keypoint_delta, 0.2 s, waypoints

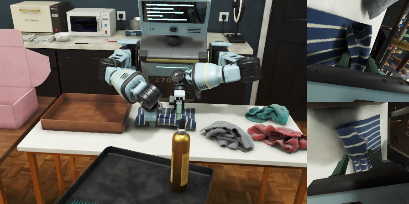R 2 619 1158, 7 77 63, 8 -64 77, 57. L 115 636 1160, -6 64 -76, -6 -77 -64, 39. Base. Camera 1477, 0 43 90, 100 -1 0

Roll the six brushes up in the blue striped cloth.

R500500501500500498500500499 L501500500500503504499494496 B500500500
